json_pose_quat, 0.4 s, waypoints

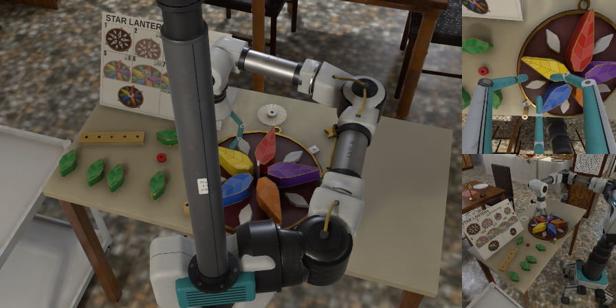R 539 -40 112, -2 0 -100, -76 -65 2, 57, tips 0 -35 199, 30 17 200, -30 18 199. Base. Camera -444 -27 1304, 63 -3 -78, -9 -99 -4
{"arm": {"position": [0.539, -0.040, 0.112], "rotation": [0.006, 0.907, -0.420, -0.008], "gripper": 0.057, "thumb": [0.000, -0.035, 0.199], "index": [0.030, 0.017, 0.200], "middle": [-0.030, 0.018, 0.199]}, "base": [0.000, 0.000, 0.000]}

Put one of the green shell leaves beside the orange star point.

{"arm": {"position": [0.626, 0.054, 0.084], "rotation": [0.000, 0.998, -0.069, -0.001]}}
